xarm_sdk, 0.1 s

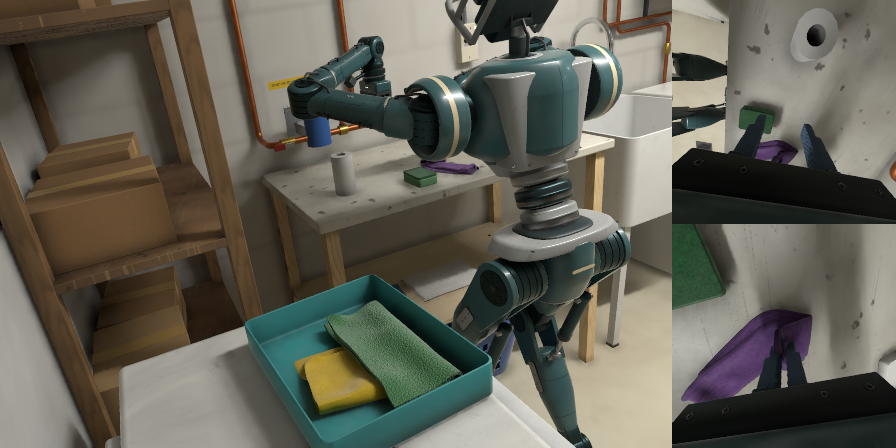R 461 -46 926, 34 -1 -94, 94 -3 34, 9. L 437 159 1071, 1 0 -100, 100 0 1, 49. Base. Camera -930 816 1390, 87 -31 -38, -38 -91 -14
right.set_servo_cartesian([461.3, -45.5, 925.9, 160.1, -0.3, 88.0])
right.set_gripper_position(68)
left.set_servo_cartesian([437.2, 158.7, 1071.2, 179.6, 0.0, 89.8])
left.set_gripper_position(381)
base.move(0.0, 0.0, 0.0)

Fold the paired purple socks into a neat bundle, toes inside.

right.set_servo_cartesian([460.1, -44.5, 925.1, 160.1, -0.2, 88.2])
right.set_gripper_position(345)
left.set_servo_cartesian([437.1, 158.7, 1071.2, 179.6, 0.0, 89.8])
